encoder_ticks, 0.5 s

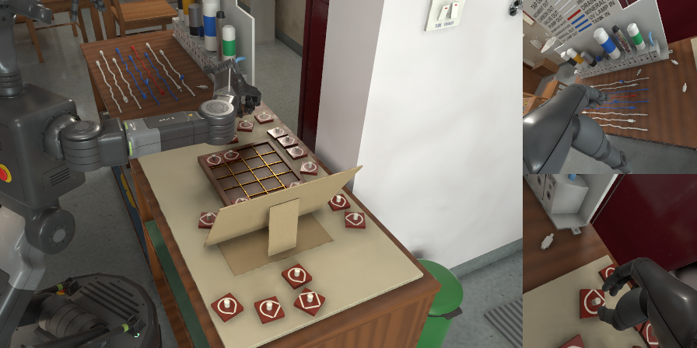R joints 93 37 -86 70 61 -62 45, 693 -249 80, -1 0 -100, 100 -10 -1, 24, tips 15 27 124, 24 66 126, 6 66 125, -10 41 66, -22 39 59. L joints 118 38 -55 98 79 -116 54, 469 186 413, 0 0 -100, -100 0 0, 96, tips 15 12 123, 21 -106 124, 4 -106 125, -13 -107 122, -28 -104 102. Torso joints 204. Base. Camera -521 -1042 926, 68 40 -61, 52 -86 1
3111,2465,1065,2846,2744,1340,2563,24,15,27,124,24,66,126,6,66,125,-10,41,66,-22,39,59,3388,2480,1423,3168,2951,733,2662,96,15,12,123,21,-106,124,4,-106,125,-13,-107,122,-28,-104,102,204,0,0,2048

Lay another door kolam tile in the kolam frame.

3105,2462,1068,2835,2746,1351,2550,23,15,27,124,24,66,125,6,65,125,-10,41,66,-21,39,58,3388,2480,1423,3167,2951,733,2662,96,15,12,123,21,-106,124,4,-106,125,-13,-107,122,-28,-104,102,204,0,0,2048
